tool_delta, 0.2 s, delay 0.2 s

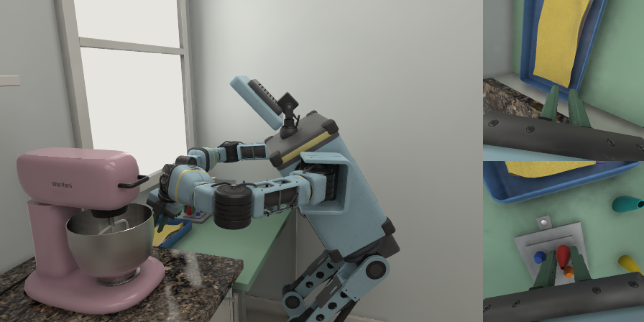R -246 570 1445, 0 100 0, -94 0 35, 24. L -302 494 1109, -39 91 15, 85 42 -32, 18. Base. Camera 609, -1 24 97, 100 3 0

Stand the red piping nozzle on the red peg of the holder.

R500500506500500500495 L500500500 B500500500
